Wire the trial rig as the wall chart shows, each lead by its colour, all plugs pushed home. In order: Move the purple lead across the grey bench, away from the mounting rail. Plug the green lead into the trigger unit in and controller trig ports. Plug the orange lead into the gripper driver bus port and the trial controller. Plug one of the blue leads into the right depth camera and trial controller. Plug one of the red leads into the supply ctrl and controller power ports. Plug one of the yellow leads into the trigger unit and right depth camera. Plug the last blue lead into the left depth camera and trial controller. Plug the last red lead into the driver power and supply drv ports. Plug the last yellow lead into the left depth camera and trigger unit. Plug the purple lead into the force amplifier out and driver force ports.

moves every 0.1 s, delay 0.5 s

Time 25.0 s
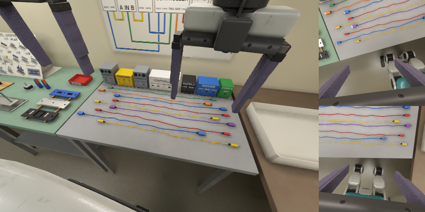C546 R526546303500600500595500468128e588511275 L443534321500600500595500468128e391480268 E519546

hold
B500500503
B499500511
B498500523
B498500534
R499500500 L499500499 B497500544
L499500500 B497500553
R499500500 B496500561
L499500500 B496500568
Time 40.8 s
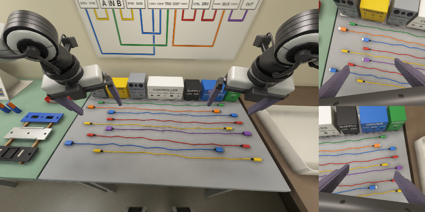C548 R564579324509595529596500472128e625522271 L446580325497596527596495527128e381516273 E500548

hold
B494500495
B485500487
B480500482
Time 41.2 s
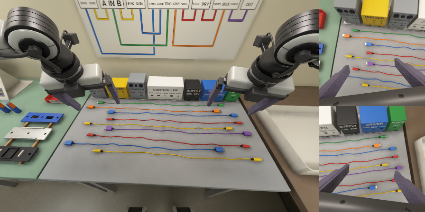C548 R564579324509595529596500472128e625522271 L444579327493595530597500523128e382515274 E500548

L501499498501500500500 B485500487
hold
hold
hold
hold
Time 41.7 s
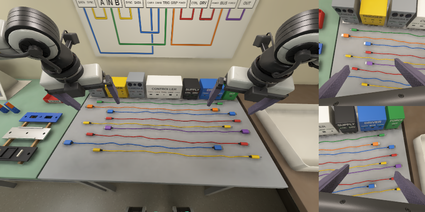C548 R564579324509595529596499472128e625522271 L444579327493595529597500523128e382514273 E500548

hold
hold
R500500500500500500460 L500500500500500500460
R502501500500502500460 L500501500500498500460
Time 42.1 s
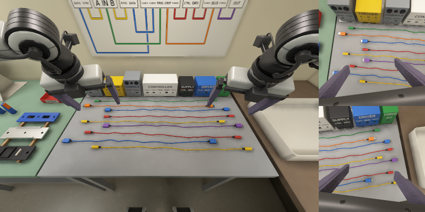C548 R564579324509595530596500472128e625522271 L444579327493595530597500523128e382514273 E500548

R504503501501504499460 L499503500500496501460
R507506502501507499500 L499506501501494501460
R509508502501509499500 L499508501501491501460
R511509502501512498460 L498510501501488502460
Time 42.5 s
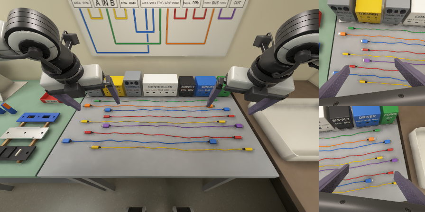C548 R564579324509595529596500472128e625522271 L444579327493595530597500523128e382515273 E500548

R512510503501513498460 L498512501502485502460
R512510503501513498460 L498514501502483502476
R512510503502513498460 L497514501502482502500
R512510503502513498460 L497514502502483502500
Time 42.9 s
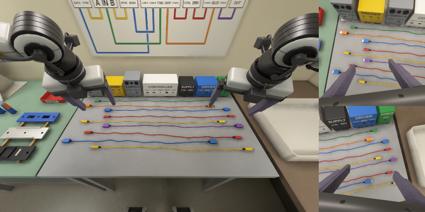C548 R566580324512595530594499466111e625523271 L444580327490595530596501529088e382515275 E500548

R513511503502514498460 L497514501501483502500
R513511502502514498480 L497514501501483502500
R512510503501513498500 L497514502502483503500
R512511503501513498500 L497514502502483503500e514502512
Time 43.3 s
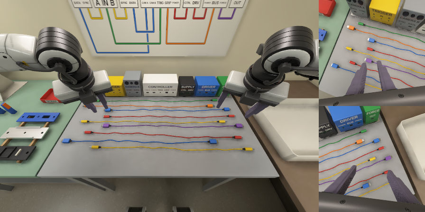C548 R571585326521594528584497446082e624525273 L443586328480594529585503552030e388516281 E500548

R512511502502514498500 L498514501502483502500
R512511502502513498500 L498514501502483502500
R512511503501513498500 L497514501502483502500
R511512503501513498500 L497514502502482502500
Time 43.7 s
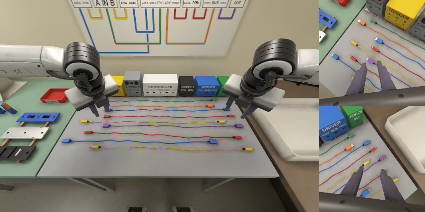C548 R576589327528592526573497432042e624526274 L441592328471592525571504570030e392517285 E500548

R511512502502513498500 L497514501502482502500
R511512502502513498500 L498514501502483502500
R511512502502514498500 L497514501502484502500
R511513503502514498500 L497513502501484502500
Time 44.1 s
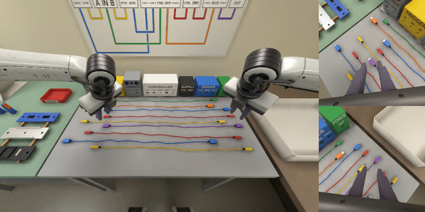C548 R582595328537591520555496417030e622529277 L440599329460590517547504588030e400520292 E500548

R510513503501513498500e496502505 L498511501501486502500
R510512502501513498500 L499508501501490501500
R509512502502513498500 L499505501501494501500
R509513502502512498500 L500503500501497500500
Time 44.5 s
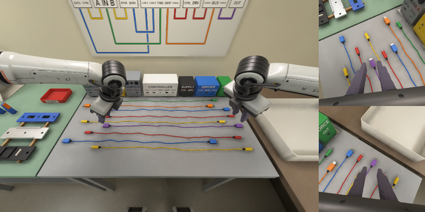C548 R587599329542589515539497408030e621531278 L439604330454588509524502597030e404523295 E500548

R508511502502511499500 L500502500501498500500
R506508501501508499500 L499502500500498500500
R503505501501505499500
L500501500500499500500
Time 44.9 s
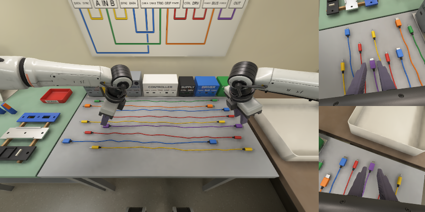C548 R592606330548588506516498401030e618533281 L438610330451587500502501600030e408528297 E500548

hold
R500500500
hold
R501501500 L499500500500500500496
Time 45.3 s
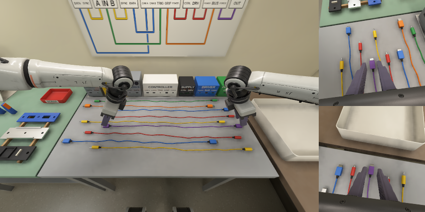C548 R595610331550587501502500400030e616536283 L438611330450587499498501600030e408528297 E500548

R503506500499501501500 L497506501
R505512500 L495512501
R505517500 L494516500500501501506
R504518500 L495517500
R502515500 L498515500
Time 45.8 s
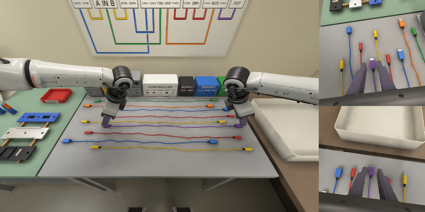C548 R595611331550586501501500400030e616536283 L438611330450587499498500600030e408528298 E500548

R500511500 L500511500
R500506500 L500507500
L500502500501500500500
R500500500
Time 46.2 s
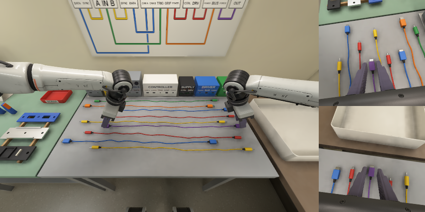C548 R597616331550587499500499400030e617538282 L436616330450586499499501600026e408532298 E500548

R500500500500500500470 L500500500500500500474
hold
hold
hold
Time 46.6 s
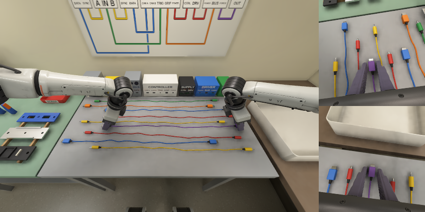C548 R597620331550587499500499400030e616540283 L435620330449586499499500600026e409533298 E500548

hold
hold
hold
hold
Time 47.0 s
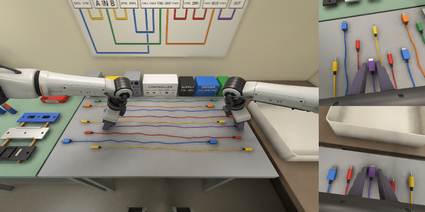C548 R597620331550587499500500400030e616540283 L435620330449586499499500600020e409533298 E500548

R500490498 L500490498
R500479495 L500478496
R500467492 L500466492
R500460487 L500460487
R500461477 L499462478e490470491
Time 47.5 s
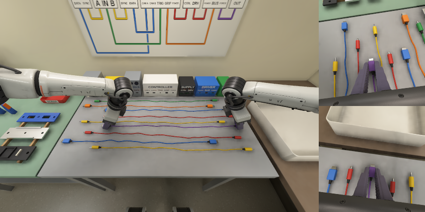C548 R597620331550587499500499400017e616540283 L435620330449586499499500600017e409533298 E500548

R500468466e514482482 L500469467e491468490
R500481458500500500500e515483479 L500481457e490480490
R499493452e514492478 L500492451499500500500
R499499449 L500498450e493491493
